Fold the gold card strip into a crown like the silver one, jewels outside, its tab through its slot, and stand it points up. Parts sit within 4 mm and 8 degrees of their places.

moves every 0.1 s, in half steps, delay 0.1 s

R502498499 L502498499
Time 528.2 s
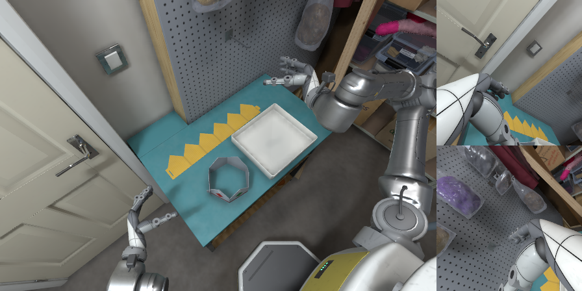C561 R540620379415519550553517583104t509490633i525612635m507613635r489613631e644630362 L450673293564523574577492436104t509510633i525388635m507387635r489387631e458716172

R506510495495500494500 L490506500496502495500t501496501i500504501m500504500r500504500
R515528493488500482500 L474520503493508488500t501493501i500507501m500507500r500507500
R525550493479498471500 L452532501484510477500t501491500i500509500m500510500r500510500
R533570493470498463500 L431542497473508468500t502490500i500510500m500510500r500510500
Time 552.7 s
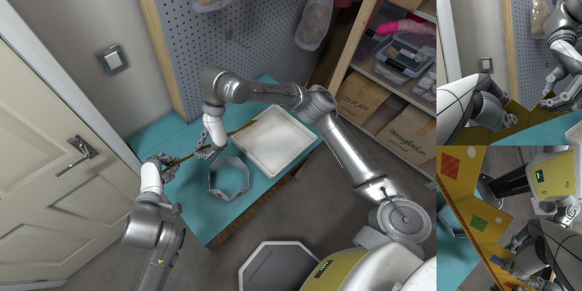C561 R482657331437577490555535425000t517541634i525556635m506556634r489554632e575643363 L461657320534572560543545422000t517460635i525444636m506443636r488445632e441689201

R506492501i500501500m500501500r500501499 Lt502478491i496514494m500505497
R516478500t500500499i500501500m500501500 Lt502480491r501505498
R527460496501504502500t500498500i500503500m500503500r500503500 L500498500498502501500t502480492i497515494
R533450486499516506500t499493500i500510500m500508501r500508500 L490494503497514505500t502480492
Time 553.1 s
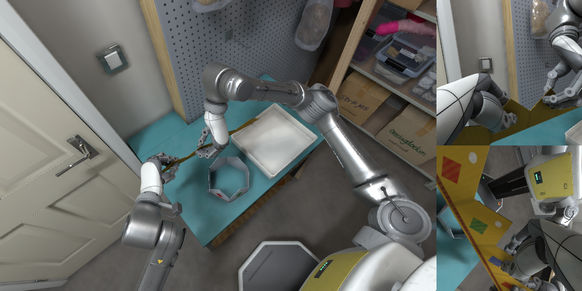C561 R484654331437577490555535424001t517540634i525558635m506557634r488555631e576641363 L461657320534572560543545421000t517457634i523444636m506445634r489448632e441689201

R532450476497526505500t498490500i500512500m500512501r500512500 L481490508496526508500t502480492i498516494
R524458475500528497500t499492500e523466502 L478490508498526507500t502480492m500502499
R516468479504528486500t499497500m501506500r500508500 L481490505499522506500t502480492
R515478480505528481500 L481492502497518505500t502479492i497514494
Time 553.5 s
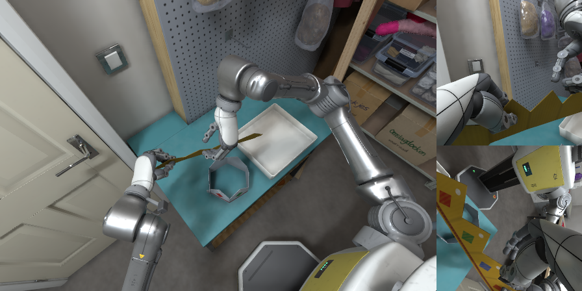C561 R490644327438578505538536415023t515531634i525570635m506569635r488568631e582633364 L457656321541576551525544414000t517458634i525446636m506445634r489448632e438680201

R515484480505526478500i500501500 L484492503497516505500t502479492
R517488483504526476500 L488492505499516506500t502479492i496513495r500504498
R517492483504526476500 L488492505499518506500t502479491
R516496484502524477500m500500501 L487494506497516505500t502479491
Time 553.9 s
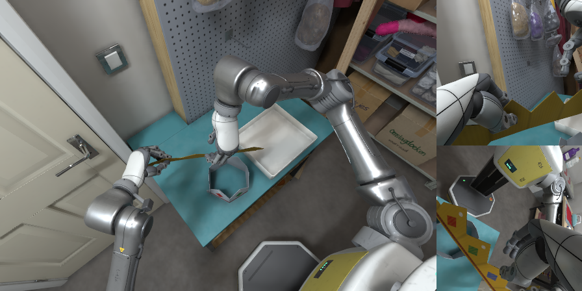C561 R494642324455587519526533409024t515531634i525571635m507571635r488571631e580625362 L454655322544578544511544411000t517458634i525445636m506445634r489448632e437675203

R514500483501524476500 L487494506497516505500t502479491
R516504482499526477500 L488492505498516504500t502479492
R515506480499526477500 L488492505499516506500t502479492
R513508479498524476500 L488492505498516507500t502479492
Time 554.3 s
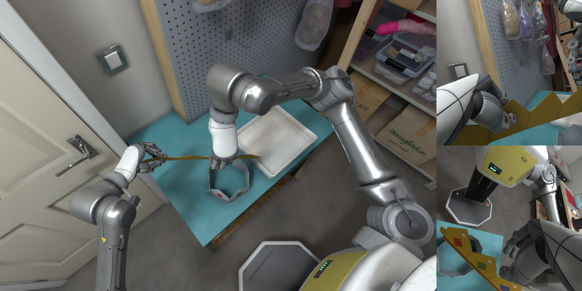C561 R498643321476594526514530406024t515531634i525571635m507571636r488571631e577620359 L450654323546581537498543410000t517458634i525445636m506445634r489448632e436671208

R511508478497524477500 L488492505497516505500t502479492
R511508478497526477500 L488494505497518505500t502479492
R511510475495524475500e483488488 L488494505498518507500t502479492
R507512474494524477500 L488492505499516506500t502479492
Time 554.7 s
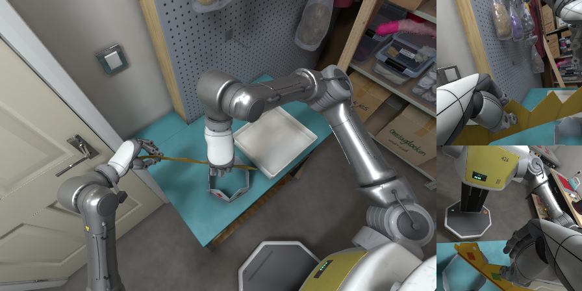C561 R500645316497596527502527404024t515531634i525571635m507571636r488571631e574619357 L448653324547583530486540410000t517458634i525445636m506445634r489448632e437668213

R506512472492526478500 L490492503498516504500t502479492r500505498
R506514472491524476500 L488492505497516505500t502479492
R505518475491522476500 L489492506498516507500t502479492
R508520481493518482500 L495494504498512504500t502479491r500504498
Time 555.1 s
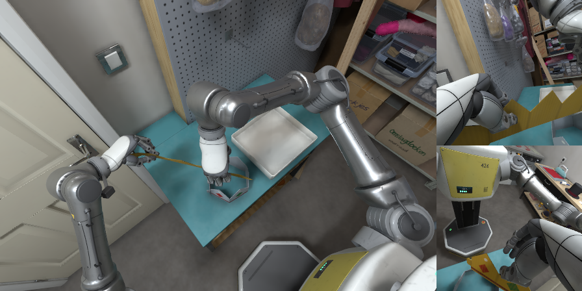C561 R502648310519596520489522403024t515531634i525571635m507571636r488571631e570617355 L444652325547585523473539412000t517458634i525445636m506445634r489448632e438663219

R511520485494514487500 L498496501498508504500t502479491
R511512491 L500496500500504503500t502479492
L502496499t502479492
Lt501479492
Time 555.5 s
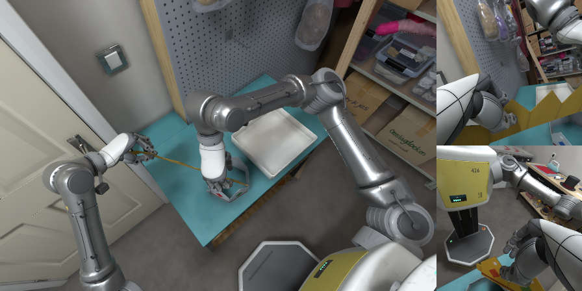C561 R504652308528595515482520404024t515531634i525571635m507571636r488571631e569619355 L443652325547586520468537413000t517458634i525445636m506445634r489448632e439659223

Lt501479492
R503502500 Lt501479492m500501500
R508522501498502501500 Lt501479492
R514542499500506503500i500498500m500497500r500499500 Lt501479492
R518552503t501503501i500495500m500494500r500496500e518526516 Lt501479492
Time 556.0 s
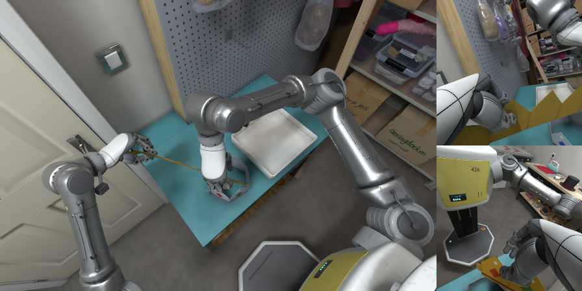C561 R504656308528595514481519404023t515531634i525571635m507570636r488571631e571622357 L443652325547586520468537413000t517458634i525445636m506445634r489448632e439659223

R519554505498502501500i500495500m500494500r500496500e518528516 Lt501479492m500502499
R515546503t501504500i500495500m500494499r500496500 Lt501479492
R513534503t501505500i500495500m500494500r500496500 Lt501479492
R508522501t501505500i500495500m500494500r500496500 Lt501479491
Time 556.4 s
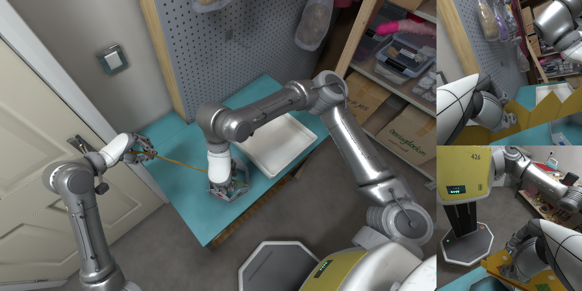C561 R507666309527595513479519404013t516535634i525565636m507563635r488566631e575627360 L443652325547586520468537413000t517458634i525445636m507445634r489448632e439659223

R506512501t501504500i500495500m500495500r500495500 Lt501479491
R503504500t501505500i500494500m500495500r500495500 Lt501479492
R503500500501502502500t501505500i500494500r500495500 Lt501479492
R502500499498508504500t501505500r500495500 L502498499500494497500t501479492
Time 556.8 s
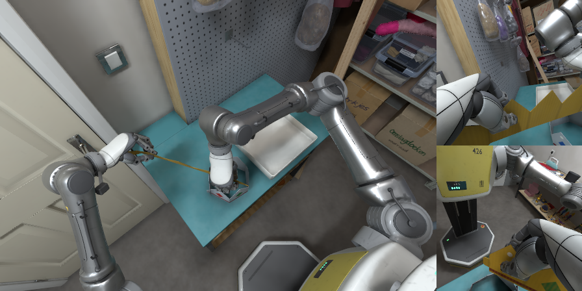C561 R508669309527595513479519404000t517540635i525558636m507556636r488560631e576628361 L443652325547586520468537413000t517458634i525445636m507445634r489448632e439659223

R500502497495516507500t500504499i499497499m500498499r500494500 L502500499500488497500t501479492i497513495
R499504496493524511500t501512495i498493496m499496497r500493500 L502500496502480496500t501479492
R496504495491528515500t502519492i498490495m499493496 L502500496501474494500t501479492
R493502495489530515500t502521491i498489495r500497499 L503500497501472494500t501479492e492516465
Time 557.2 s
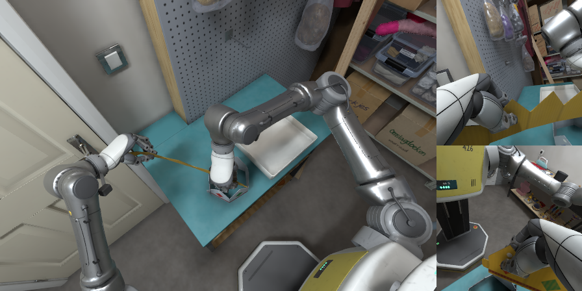C561 R507670308523597506464514408000t517542634i525556635m506555635r488553632e582630364 L443652325547585526479539410000t517458634i524445636m507446634r489448632e437663218

R493502495489532515500t502520491r500496498 L503500497502472493500t501479492
R492502496489534515500t502520492 L503500497502474493500t501479491
R490500498487532513500t502520492e539506510 L500500497502472493500t501479491r500505497
R489498499489532512500t501520492r501497499 L500500497502472493500t501479491i498512495
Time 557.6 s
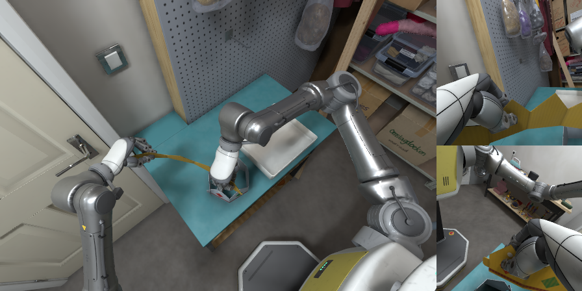C561 R505671307512599493442501419000t517543634i525556635m506554635r488552631e592632366 L443652325544582536500540408000t517458634i524446636m507446634r488448632e436666210

R486496499489532512500t501520492 L502502496503472495500t501479492
R485496497489532512500t501520492 L503500497503472495500t501479492r501504498
R483496498488534510500t501520492 L503502497501472494500t501478492i497510496
R482496500488534510500t501520492 L504500499501474494500t501478492
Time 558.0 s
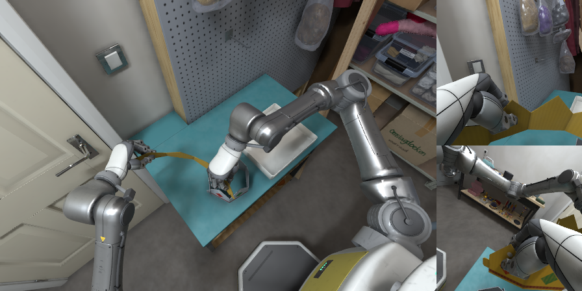C561 R500670306501598483424490436000t517543634i525556635m506554635r489552632e598632368 L442653325539580546522541411000t517459634i525447635m507446634r489448631e435669204

R483494501488532510500t501520492 L503500497502474493500t501478491
R482494500488532510500t501520492 L503500497503474495500t501478491
R480492501488534510500t501520492m500495498 L503500497502474496500t501478491
R478492502486534509500t501520492 L503502497501472494500t501478491
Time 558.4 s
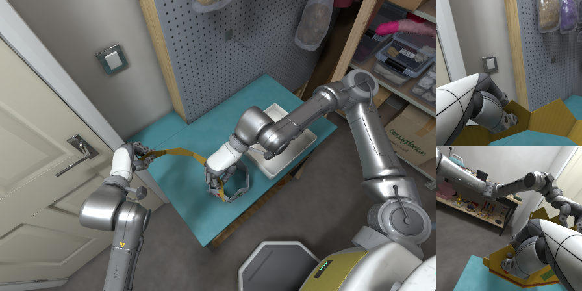C561 R496669306490596476413480455000t517543634i525556635m506554635r489552632e602632368 L442653325534578553539540417000t517459634i525447635m507446634r489448631e436672202

R477490501488534507500t501520492r500496498 L504500499501472494500t501478491
R477490501488534507500t501520492 L503500500502474496500t501478491
R476490502488534507500t501520492 L502500499502474496500t501478491
R474490503487534506500t501520492 L503500497502474493500t501478491
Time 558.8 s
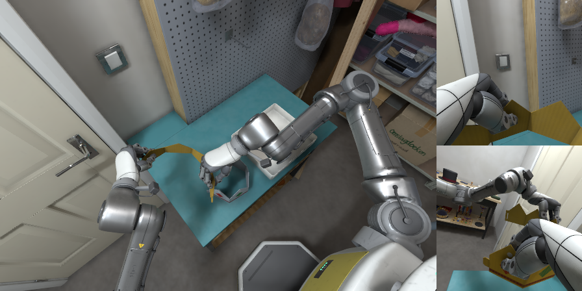C561 R489667307477593470406471484000t517543634i525556635m507554635r489552631e602637369 L442653326524576561559538429000t517459634i525447635m507446634r489448631e437677205

R475488505487534506500t501520492 L503500497502474493500t501478491
R474488506489534506500t501520492 L503500500502474496500t501478491e507512518
R473488504488536505500t501520492 L503500500502474496500t501478491i498510496
R473488504488536505500t501520492 L503500497501474494500t501478491
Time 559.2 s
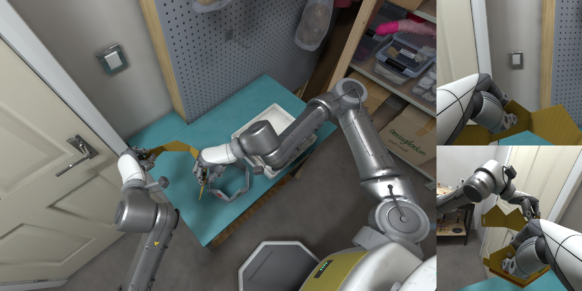C561 R483665308465589470406467512000t517543634i525556635m507554635r489552631e597645369 L442653326515574566574536443000t517459634i525446635m507446634r489448631e439680208

R472488507490534503500t501520492 L503500497501474494500t501478491i498509496
R472488507490534503500t501520492e459516495 L503500500502474496500t501478492
R472488507491534502500t501520492 L503500500502474496500t501478492
R477490506493528501500t501520492 L504500499500478497500t501478492
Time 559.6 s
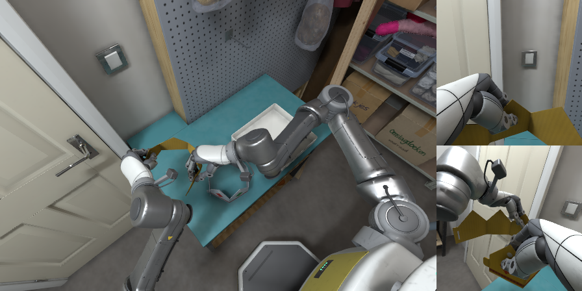C561 R476662310456585472414468539000t517543634i525556635m507554635r489552631e588649367 L442654326505573568585533459000t517459634i525447635m507446634r489448631e441681215

R484492503493522501500t501520492 L503500497500484497500t501478491
R493494501t501520492 Lt501478491
R499496498500504500500t501520492 L502498499500498500500t501478491
Rt501520492 Lt501478491
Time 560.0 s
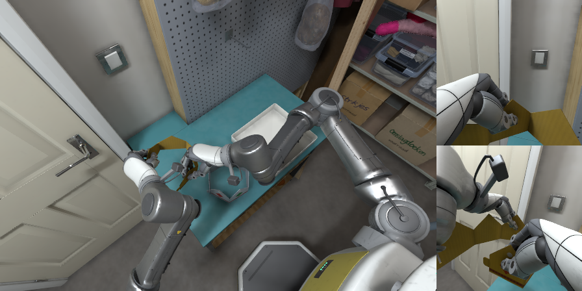C561 R472661311452584475420469551000t517543634i525556635m507554635r489552631e584649366 L442654326500573569590531468000t517459634i525447635m507446634r489448631e442681217

Rt501520492 Lt501478491
Rt501520492 Lt501478492
Rt501520492 Lt501478492
Rt501520492 Lt501478492
Rt500520492 L503500500t502478491
Rt500520492 Lt502478491
Rt500520492 Lt502478491
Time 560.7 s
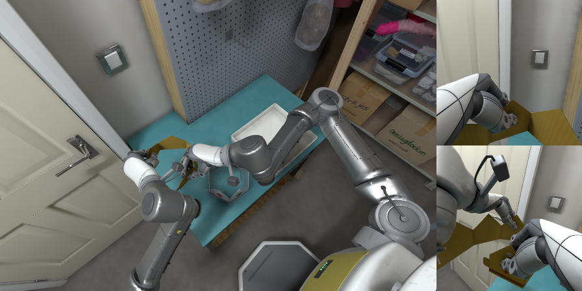C561 R472661311452584476420469551000t517543634i525556635m507554635r489552631e584649366 L442654326500573569590531468000t517459634i525446635m507446634r489448631e442681217

Rt500520492 Lt502478491
Rt500520492 Lt502478491
R500498497500502500500t500520492m499496498r500496498 L502498499t502478491
R495498494500508503500t500520492 Lt502478492
R488498492498516504500t500520492 L500498500501498502500t502478492
R485498489497522503500t500520492 L499496498503496503500t502478492i498508497
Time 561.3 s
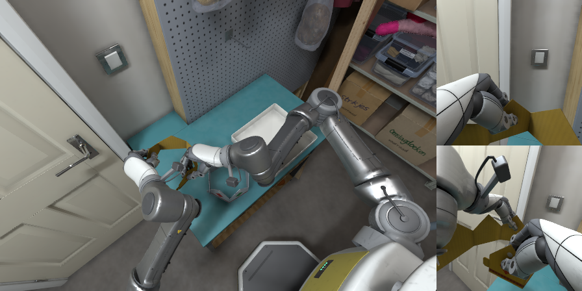C561 R471661311450584477423469555000t517543634i525556635m506554635r489552631e580650365 L442654326499573569590531468000t517459634i525447635m507446634r489448631e442681218

R485496489497522503500t500520492 Lt502478491
R488496492498518504500t500520492 L502498499501498502500t502478491
R493498495500514503500t500520492 Lt502478491
Rt500520492 Lt502478491i497509496
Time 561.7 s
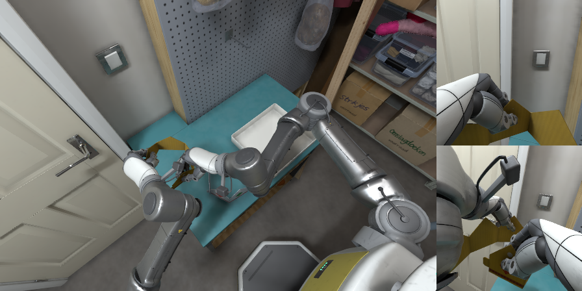C561 R468660309445582483432468567000t517543634i525556635m506554635r489552631e572651362 L441654326497572569590532470000t517459634i526446636m507446634r489448631e442682218

R505498496500496500500t500520492 L503498500498502501500t502478491
R511500494502488499500t500520492e516496507 L500498500498510501500t502478491
R519502492503480497500t500520492e531494513 L500496500497518503500t502478491i498510496
R525502487503472497500t500519492 L500496500497524503500t502478491
